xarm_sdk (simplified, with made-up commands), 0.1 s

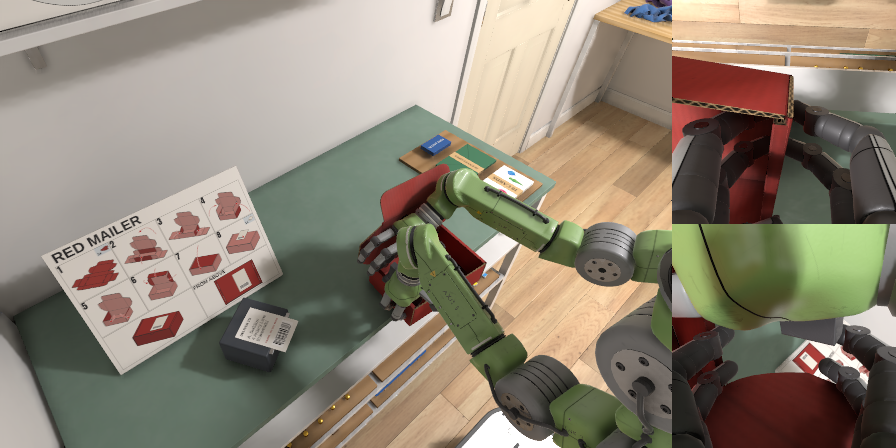R 547 141 925, 14 80 -58, 1 58 81, 72, tips 18 -49 147, 18 40 147, -18 39 147, -18 -51 146. L 472 122 831, 9 -5 -99, -2 100 -5, 4, tips 18 9 143, 18 -11 143, -18 -15 145, -18 5 142. Base. Camera 149 587 1703, 52 -44 -73, -64 -76 0
right.set_servo_cartesian([546.8, 140.5, 924.9, 125.4, 4.4, 173.0])
right.set_gripper_position(488)
right.move_thumb(17.6, -48.9, 147.1)
right.move_index(18.4, 39.5, 146.8)
right.move_middle(-18.4, 39.4, 147.0)
right.move_ring(-18.4, -51.1, 146.1)
left.set_servo_cartesian([472.3, 121.6, 831.1, -177.2, 5.1, -178.6])
left.set_gripper_position(26)
left.move_thumb(17.9, 8.8, 142.9)
left.move_index(18.4, -11.1, 143.4)
left.move_middle(-18.4, -15.1, 144.9)
left.move_ring(-18.4, 4.5, 141.7)
base.move(0.0, 0.0, 0.0)

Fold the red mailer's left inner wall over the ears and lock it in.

right.set_servo_cartesian([540.5, 104.3, 935.8, 125.8, 4.0, 173.3])
right.set_gripper_position(850)
right.move_thumb(17.6, -90.9, 135.2)
right.move_index(18.4, 57.5, 146.8)
right.move_middle(-18.4, 58.4, 147.0)
right.move_ring(-18.4, -91.1, 134.1)
left.set_servo_cartesian([473.2, 124.2, 829.7, -177.6, 5.0, -178.4])
left.set_gripper_position(0)
left.move_thumb(18.1, -2.8, 137.4)
left.move_index(18.4, 7.8, 134.1)
left.move_middle(-18.4, 13.9, 130.4)
left.move_ring(-18.4, -11.5, 132.7)
base.move(0.1, -0.1, -0.1)
